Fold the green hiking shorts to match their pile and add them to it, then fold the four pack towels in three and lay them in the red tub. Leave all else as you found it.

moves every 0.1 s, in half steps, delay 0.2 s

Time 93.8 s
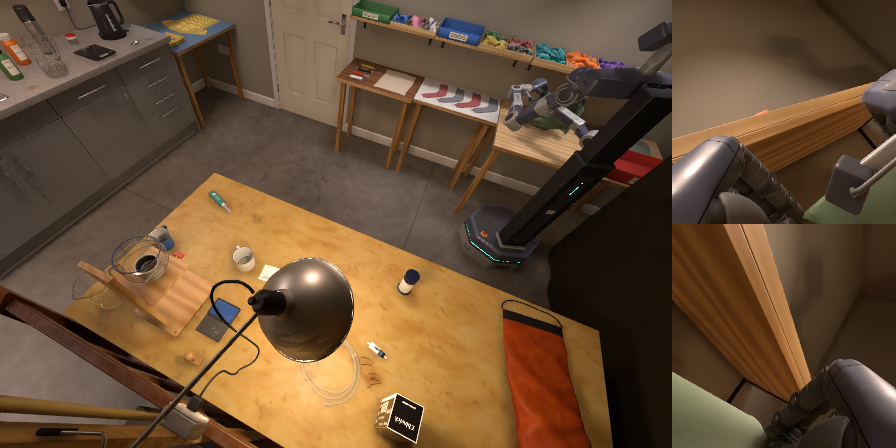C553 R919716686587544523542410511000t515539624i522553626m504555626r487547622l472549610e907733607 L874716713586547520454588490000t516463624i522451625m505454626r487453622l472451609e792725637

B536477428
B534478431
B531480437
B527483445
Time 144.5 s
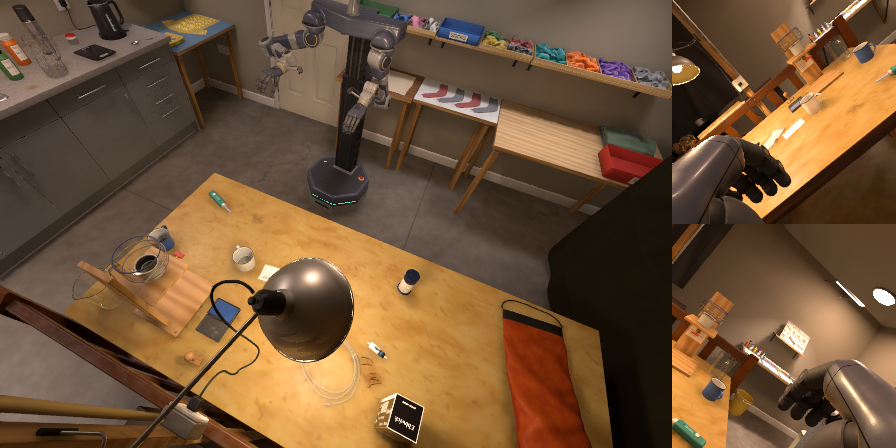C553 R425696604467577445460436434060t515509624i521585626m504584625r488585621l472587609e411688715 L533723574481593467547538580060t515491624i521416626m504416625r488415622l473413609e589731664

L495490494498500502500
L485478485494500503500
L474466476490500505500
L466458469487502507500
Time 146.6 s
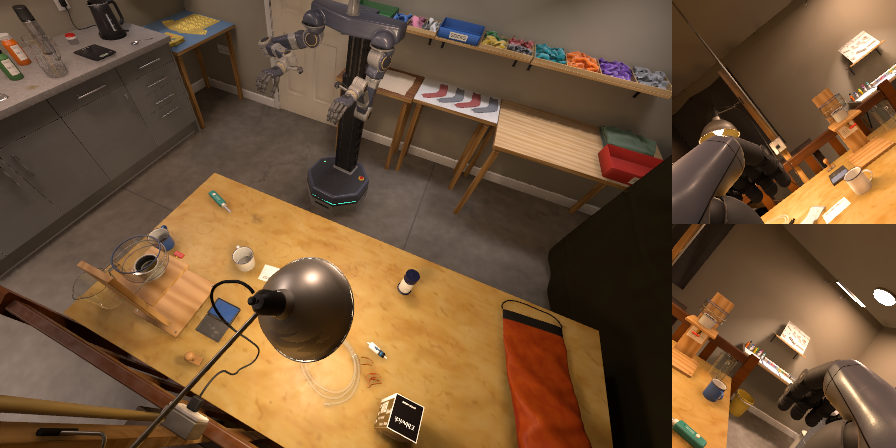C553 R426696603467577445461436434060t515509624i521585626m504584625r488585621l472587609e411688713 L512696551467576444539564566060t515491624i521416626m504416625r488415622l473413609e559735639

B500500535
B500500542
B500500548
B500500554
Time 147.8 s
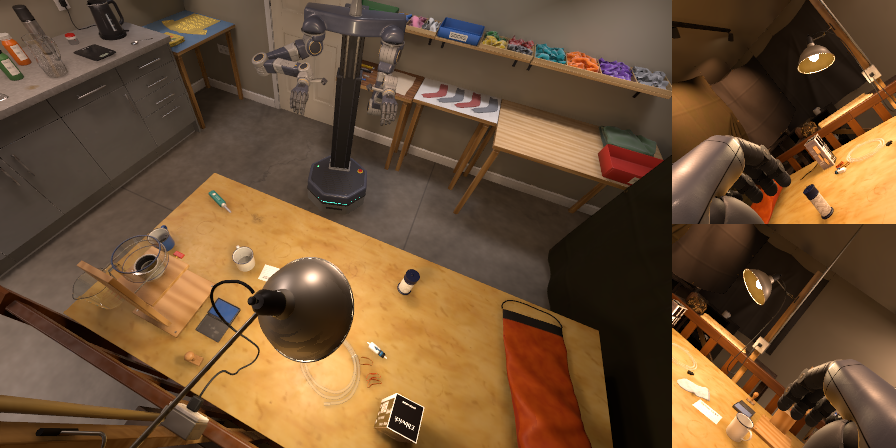C553 R480696561498577436497436423060t515509624i521585626m504584625r488585621l472587609e415688648 L581696557498576436502564576060t515491624i521416626m504416625r488415622l473413609e581735658

B500500581
B500500580
B500500578
B500500575
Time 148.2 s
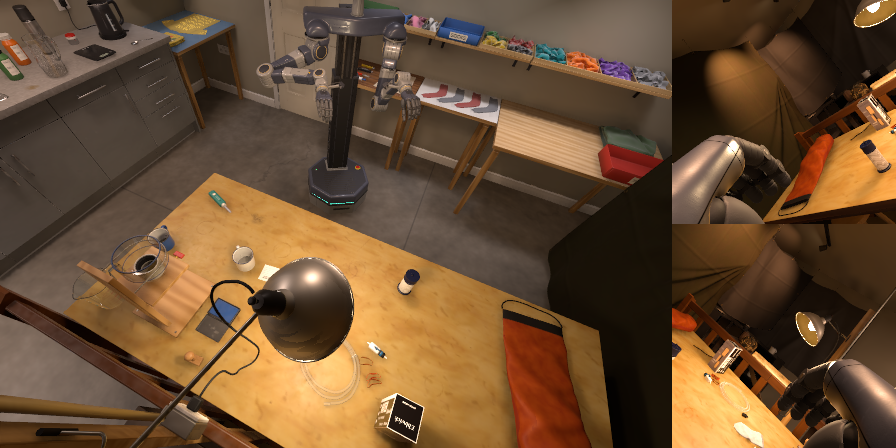C553 R514696551514577437517436425060t515509624i521585626m504584625r488585621l472587609e429688619 L612696573514576437483564575060t515491624i521416626m504416625r488415622l473413609e587735670

B500500572
B500500569
B500500564
B500500559
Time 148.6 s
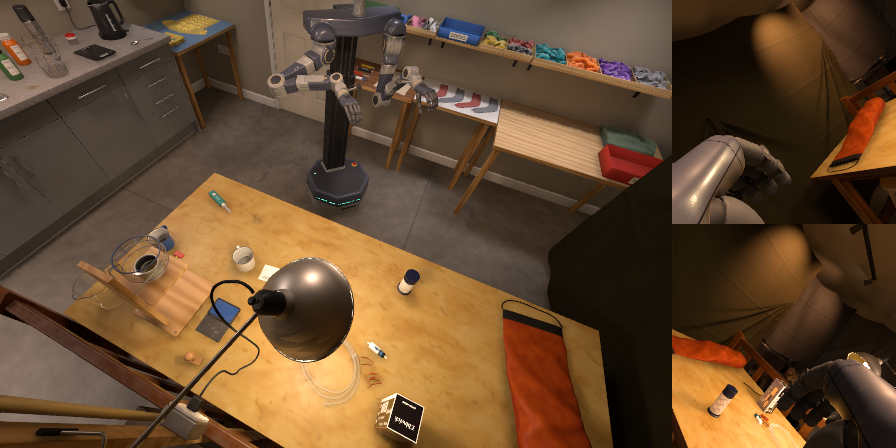C553 R546696550528577442533436431060t515509624i521585626m504584625r488585621l472587609e447688597 L637696594528576442467564569060t515491624i521416626m504416625r488415622l473413609e590735682

B500500553
B500500546
B500500539
B500500533
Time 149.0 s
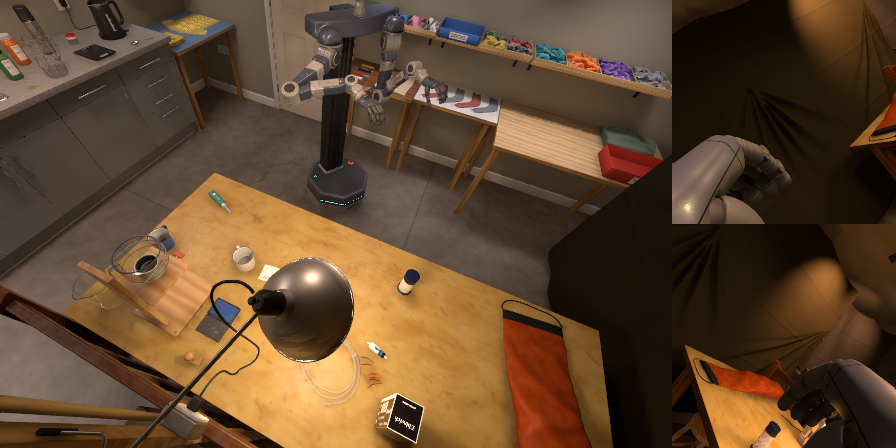C553 R570696555537577448545436438060t515509624i521585626m504584625r488585621l472587609e464688584 L652696613538576448455564562060t515491624i521416626m504416625r488415622l473413609e590735692

B500500526
B500500517
B500500509
hold
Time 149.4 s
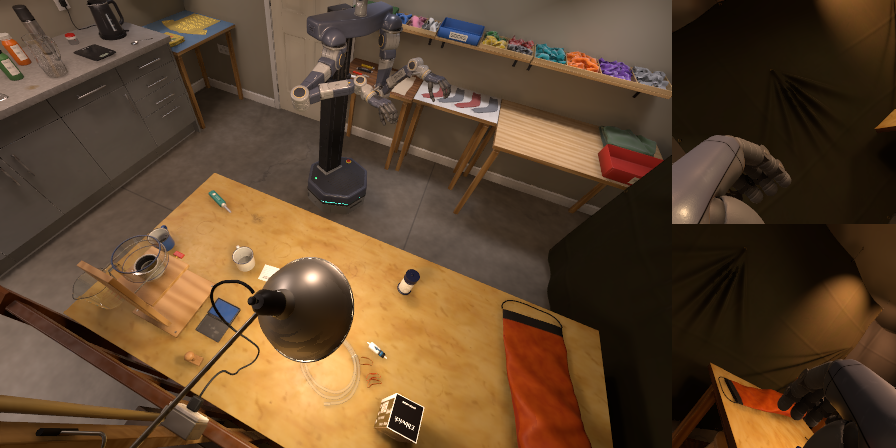C553 R583696559542577452551436442060t515509624i521585626m504584625r488585621l472587609e473688578 L658696625543576452449564557060t515491624i521416626m504416625r488415622l473413609e589735696

hold
hold
hold
hold
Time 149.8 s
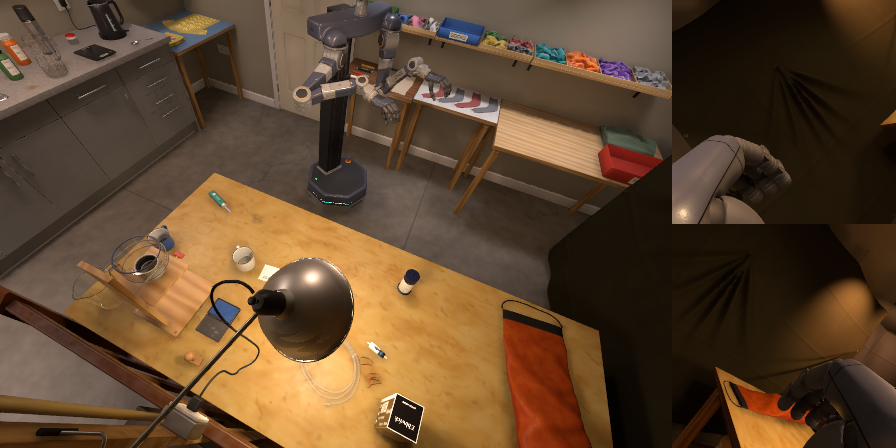C553 R584696559543577452551436443060t515509624i521585626m504584625r488585621l472587609e473688578 L659696626543576452449564557060t515491624i521416626m504416625r488415622l473413609e589735696

Re505532512
Re510568529
Re517580540
Re521578542
Re526576544
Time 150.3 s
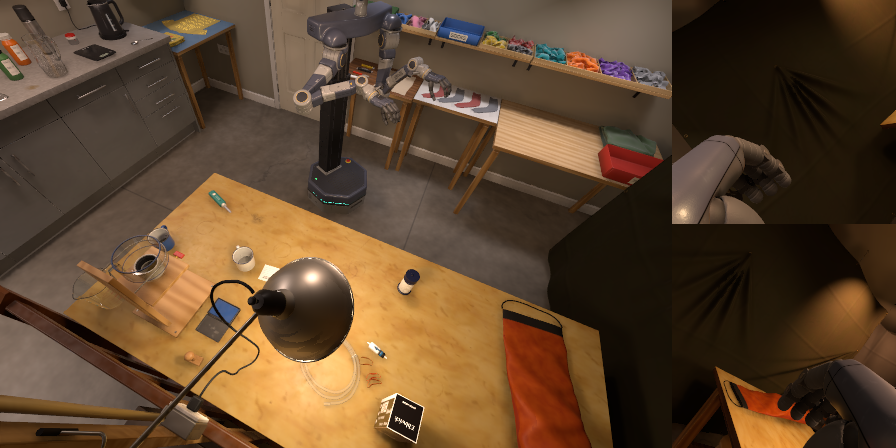C553 R584696559543577452551436443060t515509624i521585626m504584625r488585621l472587609e475699583 L659696626543576452449564557060t515491624i521416626m504416625r488415622l473413609e589735696

Re530572549
Re534566551
Re538560551
Re542556552
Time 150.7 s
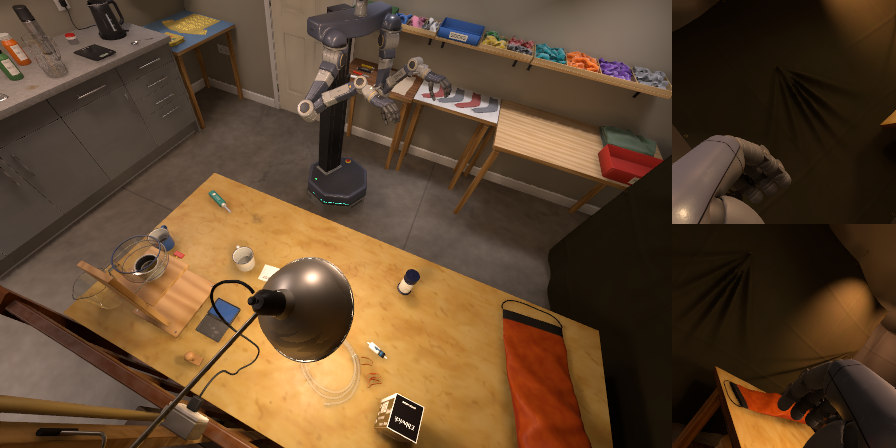C553 R584696559543577452551436443060t515509624i521585626m504584625r488585621l472587609e481715594 L659696626543576452449564557060t515491624i521416626m504416625r488415622l473413609e589735696

R500498502e544550552
Re544544552
Re544538550
Re542532546
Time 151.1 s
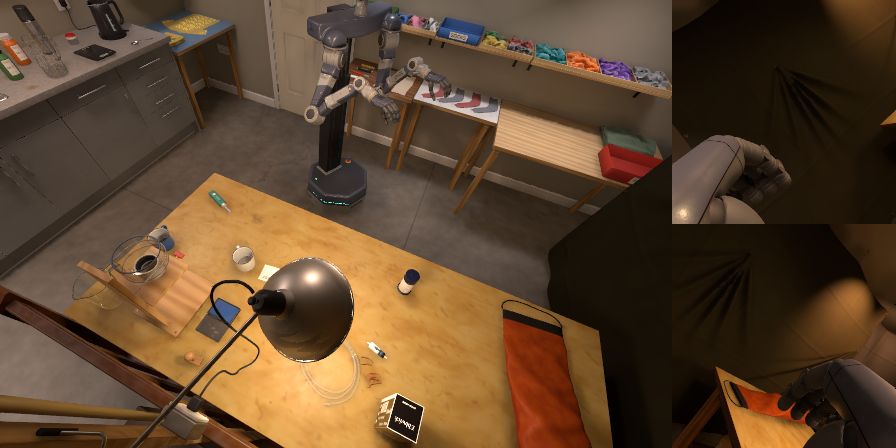C553 R584696559542577452551436443060t515509624i521585626m504584625r488585621l472587609e491726606 L659696626543576452449564557060t515491624i521416626m504416625r488415622l473413609e589735696

hold
Re509506513
hold
hold
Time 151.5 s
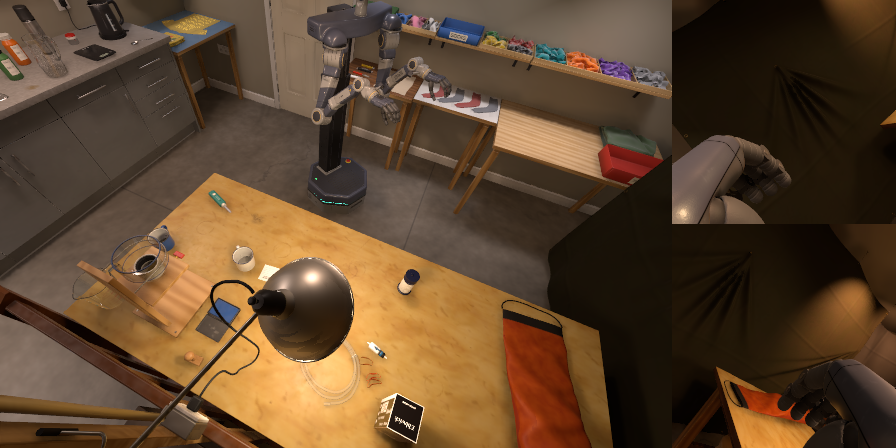C553 R584696559542577452551436443060t515509624i521585626m504584625r488585621l472587609e497731612 L659696626543576452449564557060t515491624i521416626m504416625r488415622l473413609e589735696

hold
B500499499
B499497494
B497492486
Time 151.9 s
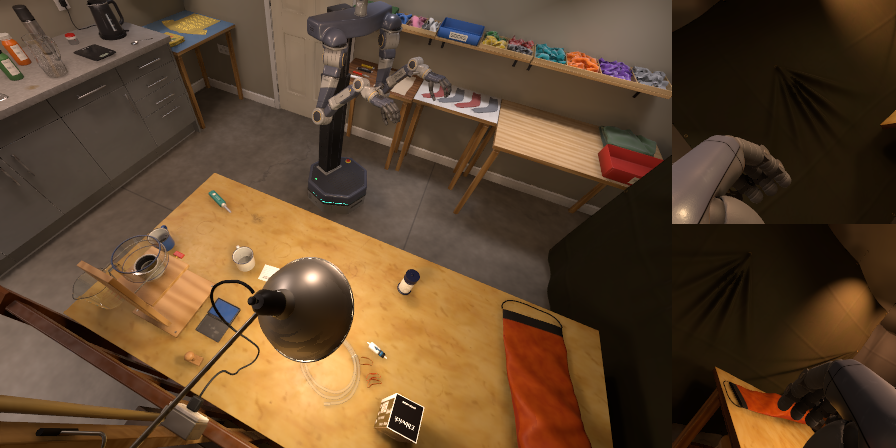C553 R584696559542577452551436443060t515509624i521585626m504584625r488585621l472587609e496731613 L659696626543576452449564557060t515491624i521416626m504416625r488415622l473413609e589735696

B495488477
B494484470
B492480462
B491476455
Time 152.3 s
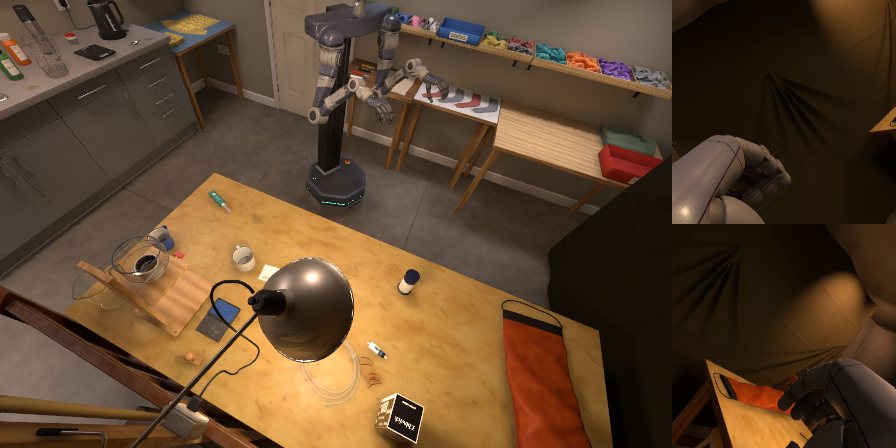C553 R571696554539577449547436440060t515509624i521585626m504584625r488585621l472587609e487731613 L650696616540576449453564560060t515491624i521416626m504416625r488415622l473413609e585735691

B489473449
B488470444
B486467438
B485465433
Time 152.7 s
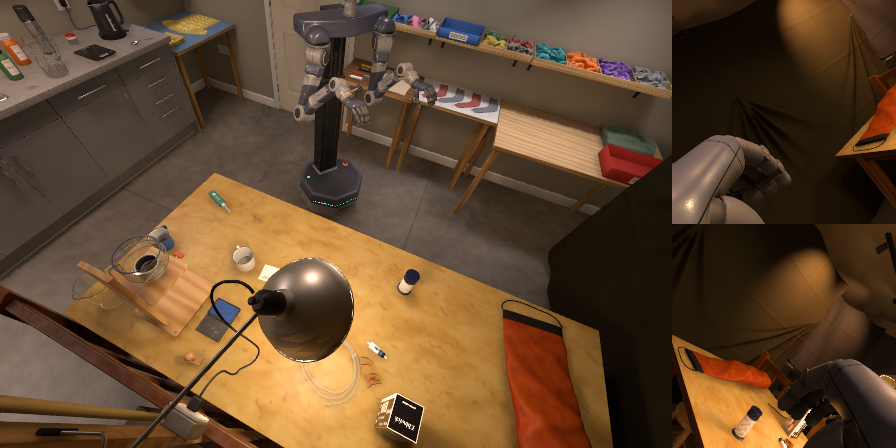C553 R537696546531577444537436433060t515509624i521585626m504584625r488585621l472587609e463731618 L625696595531577444462564567060t515491624i521416626m504416625r488415622l473413609e572735679

B484463428
B483461425
B483459422
B482459421
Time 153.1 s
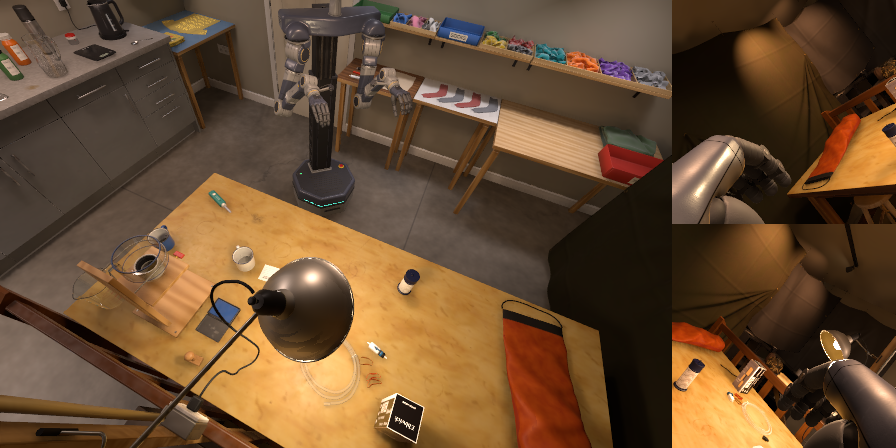C553 R489696544518577438522436426060t515509624i521585626m504584625r488585621l472587609e432731630 L585696572518577438478564573060t515491624i521416626m504416625r488415622l473413609e552735666

B482458420
B482458419
B482458419
B482459421
